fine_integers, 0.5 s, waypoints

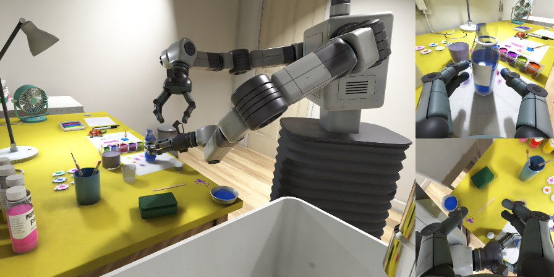R 568 261 220, -1 53 -85, 100 -5 -5, 60, tips 0 -39 145, 12 38 146, -12 38 147. L 683 115 64, 96 -3 -28, -3 -100 0, 56, tips 0 38 145, 12 -36 147, -12 -36 147. Camera 365 1015 404, 11 -95 -30, -99 -14 6
56783,26103,22023,-19554,-18261,-5139,5979,0,-3905,14512,1152,3765,14626,-1151,3802,14650,68256,11482,6392,25049,-418,18712,5628,0,3754,14538,1151,-3553,14660,-1152,-3615,14685

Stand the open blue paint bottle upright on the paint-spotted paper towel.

56777,26107,22028,-19556,-18262,-5140,6042,0,-3929,14513,1151,3838,14622,-1152,3825,14653,63817,11650,11675,25052,-418,18723,7930,0,4907,14539,1152,-4794,14653,-1152,-4816,14684
